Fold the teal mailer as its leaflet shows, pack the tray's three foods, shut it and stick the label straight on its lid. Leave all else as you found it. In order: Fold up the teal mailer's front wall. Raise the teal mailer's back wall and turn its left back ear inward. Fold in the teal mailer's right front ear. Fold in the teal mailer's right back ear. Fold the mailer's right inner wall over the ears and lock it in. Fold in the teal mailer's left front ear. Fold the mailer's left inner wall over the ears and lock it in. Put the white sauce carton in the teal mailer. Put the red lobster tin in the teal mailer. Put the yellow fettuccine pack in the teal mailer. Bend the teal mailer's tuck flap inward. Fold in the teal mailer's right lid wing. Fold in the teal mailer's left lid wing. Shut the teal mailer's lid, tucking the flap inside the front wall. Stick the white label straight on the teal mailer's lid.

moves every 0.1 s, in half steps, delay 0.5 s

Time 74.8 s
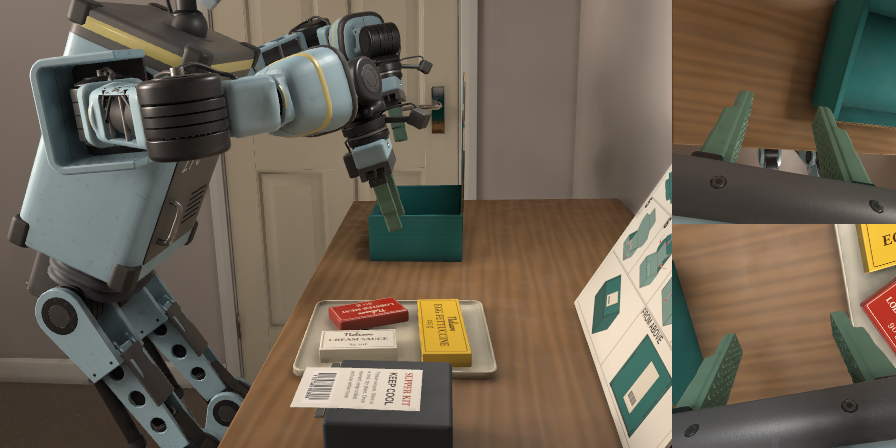C515 R516571507527596497488500401073e453520451 L528555627516597480481483403050e483502704

R469518398501494513500e453498486 Le499496498
R470522397499494514500 L500500500
R469524398500496516500
R471526406501496513500
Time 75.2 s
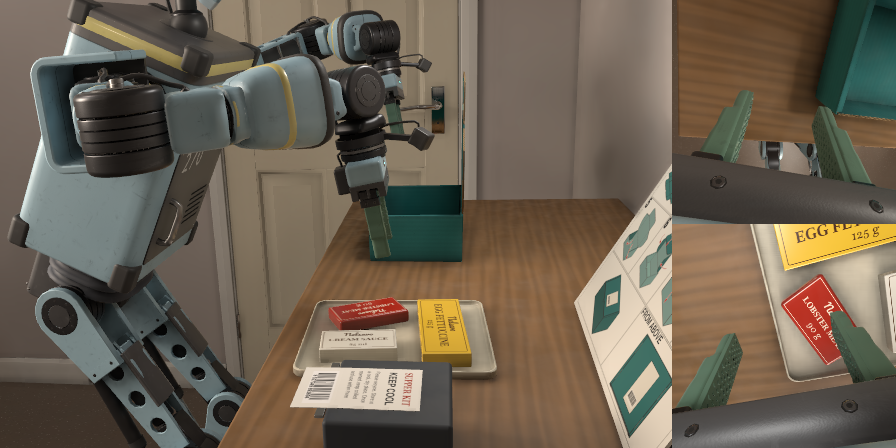C515 R510574484516599499491500400073e437522443 L527555628514597480481483403050e482503706

R482516441501498509500
hold
hold
hold
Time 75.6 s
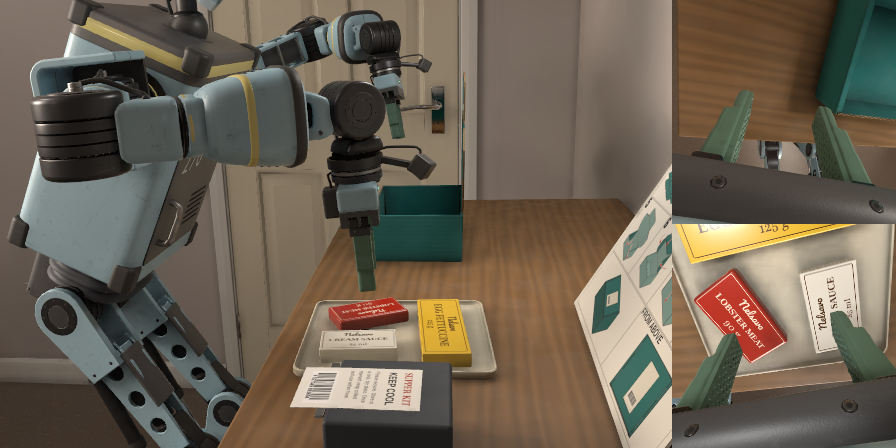C515 R503578462505600500495500400073e427523440 L527555628514597479481482403050e481502706

hold
hold
R498500501
hold
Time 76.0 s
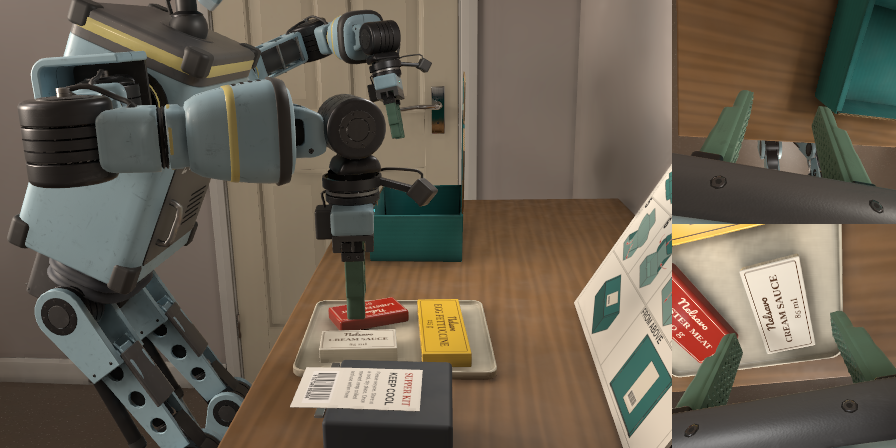C515 R500581451500600501496501400073e423524439 L527555628514597480481482403050e481502706

hold
hold
R501526502
R502550503
R505558504500502500500
